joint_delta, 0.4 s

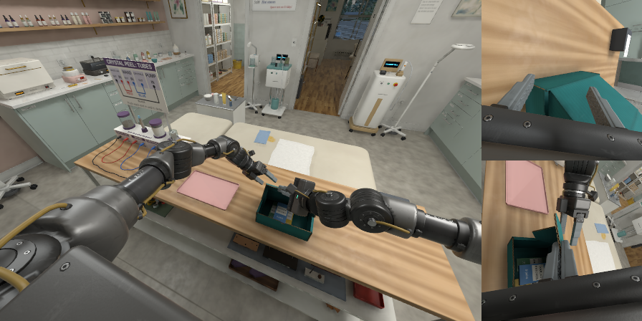R joints 77 23 -99 108 -18 -36 36, 568 56 238, 53 67 -52, 70 1 71, 2. L joints 71 22 -91 46 -41 30 113, 699 138 117, 19 -71 -68, -19 -70 69, 83. Torso joints 880. Base. Camera 128 34 735, 70 30 -65, 40 -92 0

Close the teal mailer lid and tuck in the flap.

R418507441521789424175498 L488382421328569695419500 B500500500
